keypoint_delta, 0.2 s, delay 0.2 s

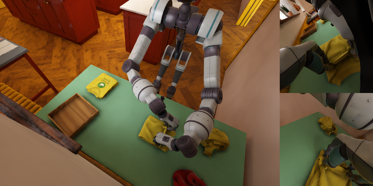R 235 924 358, 0 100 -1, 87 -1 -48, 0, tips 21 44 153, 30 64 155, 6 62 154. L 165 924 240, 0 100 0, 88 0 -48, 1, tips 21 -46 154, 30 -69 155, 6 -65 155. Base. Camera 974, 2 82 58, 100 -2 0

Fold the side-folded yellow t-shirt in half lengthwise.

R502505498t502519494i499488495m501495497 L505504498495499501503499497t502480493i499513495m500505497 B500500500
